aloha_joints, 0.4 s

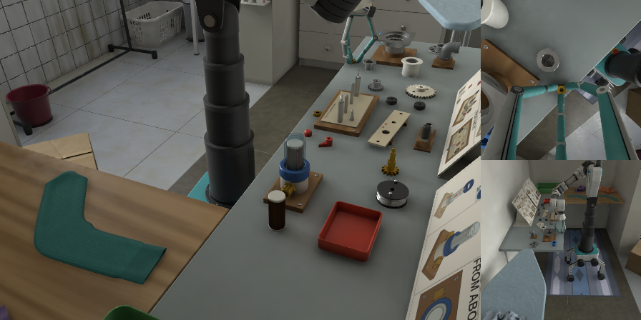R joints 57 -8 -84 79 -124 93 78, 335 244 831, 0 1 -100, -99 -11 0, 17, tips 0 -14 199, 14 8 199, -13 8 199. Torso joints 433. Base. Camera 543 -1125 1377, -34 76 -56, 92 38 -5
[1.001, -0.143, -1.469, 1.381, -2.168, 1.623, 1.368, 0.10, 0.000, -0.014, 0.199, 0.014, 0.008, 0.199, -0.013, 0.008, 0.199, 0.433, 0.000, 0.000, 0.000]

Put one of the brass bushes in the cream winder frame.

[1.026, -0.130, -1.450, 1.424, -2.143, 1.659, 1.384, 0.01, 0.000, -0.004, 0.195, 0.000, 0.000, 0.194, 0.000, 0.000, 0.194, 0.433, 0.000, 0.000, 0.000]
